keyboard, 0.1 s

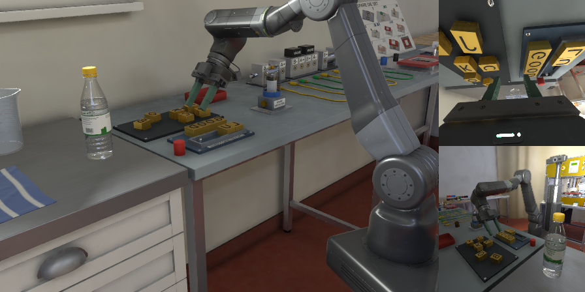R -74 342 1219, -46 77 -44, 69 0 -72, 50. Base. Camera 1274, -1 36 93, 100 3 0

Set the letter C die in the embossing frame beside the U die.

> a9 f3 w10
